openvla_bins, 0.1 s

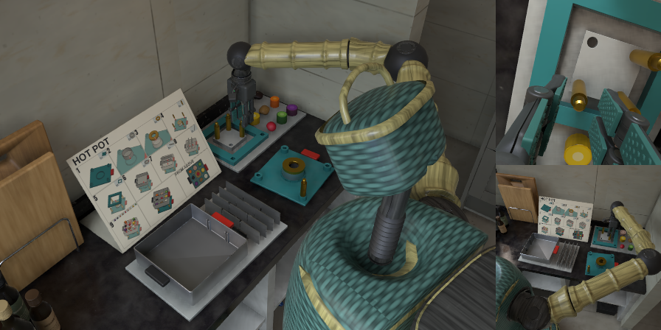R -19 -160 1699, 1 74 67, -79 -41 46, 35. Base. Camera 1121, -1 -74 -67

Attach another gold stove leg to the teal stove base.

129 133 132 128 128 128 80 128 128 128
